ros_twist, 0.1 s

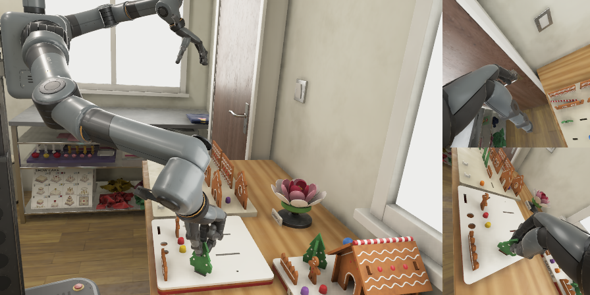R 326 -720 85, 5 4 -100, 85 52 6, 1, tips 16 39 124, 24 56 124, 6 56 124, -14 43 56. L 606 35 428, 0 0 -100, -100 0 0, 96, tips 17 13 122, 29 -106 123, 6 -107 125, -18 -107 121. Base. Camera 28 -1312 513, 46 84 -29, 88 -46 8

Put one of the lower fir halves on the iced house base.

right_twist: {linear: {x: 0.000, y: 0.000, z: 0.000}, angular: {x: -0.05, y: 0.02, z: 0.00}}
right_gripper: {position: 0.000}
right_thumb: {thumb_x: 0.000, thumb_y: 0.000, thumb_z: 0.000}
right_index: {index_x: 0.000, index_y: 0.000, index_z: 0.000}
right_middle: {middle_x: 0.000, middle_y: 0.000, middle_z: 0.000}
right_ring: {ring_x: 0.000, ring_y: 0.000, ring_z: 0.000}
left_twist: {linear: {x: 0.000, y: 0.000, z: 0.000}, angular: {x: 0.00, y: 0.00, z: 0.00}}
left_gripper: {position: 0.096}
left_thumb: {thumb_x: 0.000, thumb_y: 0.000, thumb_z: 0.000}
left_index: {index_x: 0.000, index_y: 0.000, index_z: 0.000}
left_middle: {middle_x: 0.000, middle_y: 0.000, middle_z: 0.000}
left_ring: {ring_x: 0.000, ring_y: 0.000, ring_z: 0.000}
cmd_vel: {linear: {x: 0.000, y: 0.000}, angular: {z: 0.00}}
